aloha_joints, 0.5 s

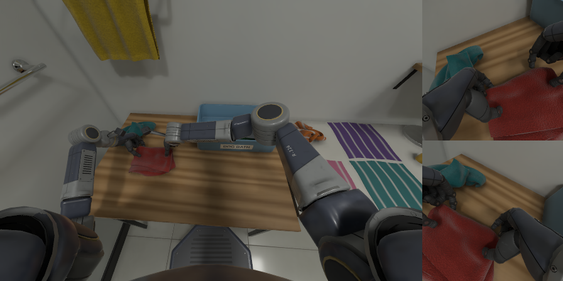R joints -14 82 -107 61 62 -49 94, 499 216 40, -18 33 -93, 98 8 -16, 30, tips 15 16 124, 15 79 126, 6 43 74, -10 40 66, -22 39 60. L joints 67 40 -53 82 54 -82 -4, 496 346 37, -16 -34 -93, -99 3 16, 27, tips 15 -18 124, 15 -76 125, 6 -43 74, -10 -41 65, -22 -39 59. Torso joints 501. Base. Head 0 52. Camera 109 2 615, 61 0 -79, 0 -100 0
[1.174, 0.690, -0.917, 1.439, 0.950, -1.429, -0.074, 0.28, 0.015, -0.018, 0.124, 0.015, -0.076, 0.125, 0.006, -0.043, 0.074, -0.010, -0.041, 0.065, -0.022, -0.039, 0.059, -0.240, 1.424, -1.864, 1.067, 1.084, -0.848, 1.647, 0.32, 0.015, 0.016, 0.124, 0.015, 0.079, 0.126, 0.006, 0.043, 0.074, -0.010, 0.040, 0.066, -0.022, 0.039, 0.060, 0.501, 0.000, 0.000, 0.000, 0.000, 0.908]

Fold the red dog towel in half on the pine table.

[1.223, 0.707, -0.879, 1.567, 0.945, -1.453, -0.040, 0.30, 0.015, -0.018, 0.124, 0.015, -0.078, 0.125, 0.006, -0.043, 0.074, -0.010, -0.041, 0.066, -0.021, -0.039, 0.059, -0.178, 1.549, -1.883, 1.216, 1.114, -0.872, 1.525, 0.32, 0.015, 0.015, 0.124, 0.015, 0.079, 0.126, 0.007, 0.043, 0.074, -0.010, 0.040, 0.066, -0.021, 0.039, 0.059, 0.501, 0.000, 0.000, 0.000, 0.001, 0.908]
